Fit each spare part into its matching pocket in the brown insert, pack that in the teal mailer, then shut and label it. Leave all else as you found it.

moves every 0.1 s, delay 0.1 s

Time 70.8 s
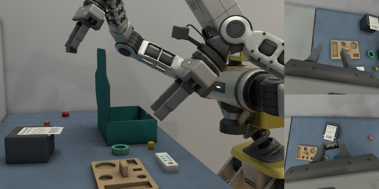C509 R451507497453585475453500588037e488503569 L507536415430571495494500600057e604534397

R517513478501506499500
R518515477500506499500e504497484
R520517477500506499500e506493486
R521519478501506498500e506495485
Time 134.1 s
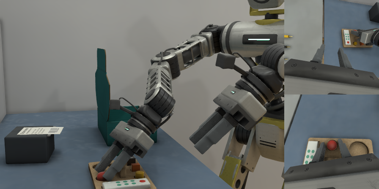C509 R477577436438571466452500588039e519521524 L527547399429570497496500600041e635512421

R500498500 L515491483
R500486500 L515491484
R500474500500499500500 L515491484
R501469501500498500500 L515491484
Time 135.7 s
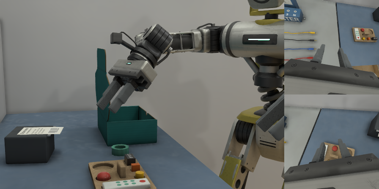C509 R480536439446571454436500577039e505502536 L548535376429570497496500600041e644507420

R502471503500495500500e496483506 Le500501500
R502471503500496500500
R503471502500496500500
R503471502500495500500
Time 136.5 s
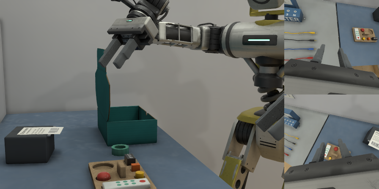C509 R482511441453571447426500567039e503490540 L547535376429570497496500600041e644507420

R502471503500496500500
R503471502500495500500
R503471502500495500500
R503471503500495500500
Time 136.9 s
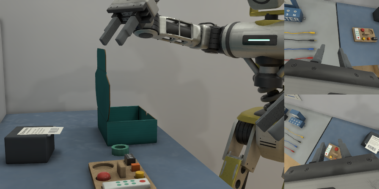C509 R483499443457571444421500562039e504485541 L547535376429570497496500600041e644507420

R503471503500495500500
R502468503500495500500
R502469503500495500500
R502479502
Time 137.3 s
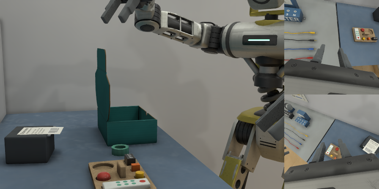C509 R484484444461571441416500555039e506478541 L547535376429570497496500600041e644507420

R501492501500499500500
hold
R499501500
hold
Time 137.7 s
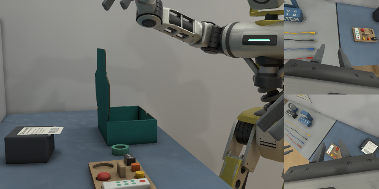C509 R484482444462571440416500554039e506477541 L547535376429570497496500600041e644507420

hold
L500500499
R499501499
hold
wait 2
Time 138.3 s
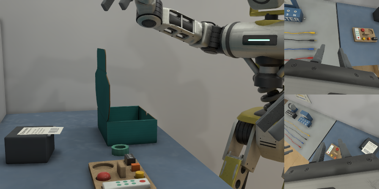C509 R484482444462571440416500554039e506477540 L547535376429570497496500600041e644507420

B500500497
B500500489
B500500478
R499500502 L498500501 B500500466
B500500454
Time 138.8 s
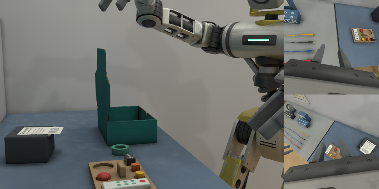C509 R480482450459571442418500558039e506477547 L540535379429570500500500600041e636507419

B500500444
R499500501 L499500500 B500500436
L499500500500501499500 B500500430
B500500425
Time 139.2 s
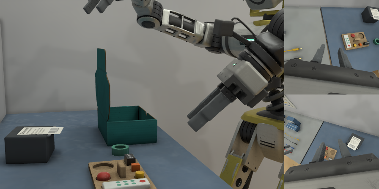C509 R466482475450571450429500571039e509478567 L513535394430570512517500598041e612507417

L500500501500500500500 B500500422
R500500501 L500500501 B500500420
B500500421
B500500424
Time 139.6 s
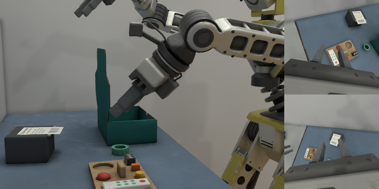C509 R454482511440571463448500585039e517478591 L481535422435571528540500592041e583507421

B500500428
B500500434
R500500499 B500500442
L500500499 B500500451
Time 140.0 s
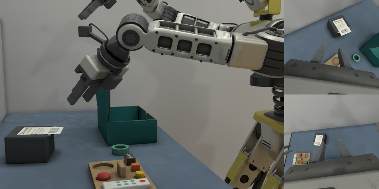C509 R450482545434571476466500594039e528478609 L459535453442571541558500581041e559507430

L501500498 B500500461
R500500499 B500500473
B500500485
R500500498 L501500498
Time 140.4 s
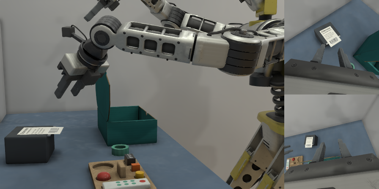C509 R451482562431571483476500597039e534478616 L450535469447571547566500575041e550507435

R500500498
L500500499
hold
hold
